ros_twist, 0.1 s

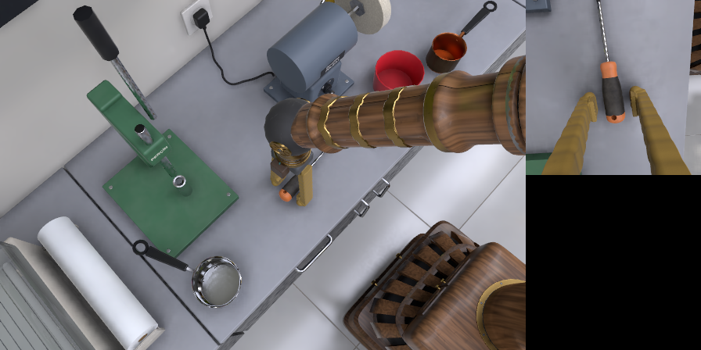R 633 187 24, 0 0 -100, -100 -7 0, 56. Camera 425 416 968, 28 -20 -94, -70 -71 -5

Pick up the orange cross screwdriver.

twist: {linear: {x: 0.000, y: 0.000, z: 0.000}, angular: {x: 0.00, y: 0.00, z: 0.00}}
gripper: {position: 0.016}
